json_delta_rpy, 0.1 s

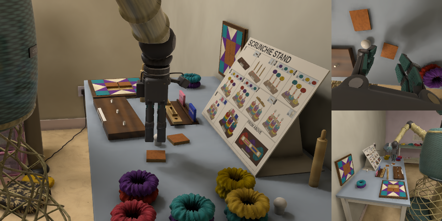R 553 -148 78, 0 1 -100, 5 -100 -1, 61. Base. Camera 585 -1036 474, -1 93 -36, 100 2 3

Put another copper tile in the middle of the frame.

{"arm": {"position": {"x": 0.8, "y": -1.7, "z": -7.2}, "rotation": {"roll": -0.1, "pitch": 0.2, "yaw": 0.2}}}
